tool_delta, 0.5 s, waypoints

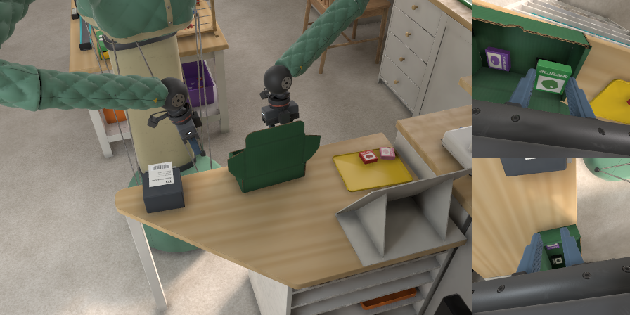R -164 882 982, 20 98 6, -30 0 95, 28. L 105 959 1091, 7 98 -20, 95 0 30, 45. Camera 1068, -3 69 72, 100 5 0

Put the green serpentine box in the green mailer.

R500500500500500500500 L522491576500501499494
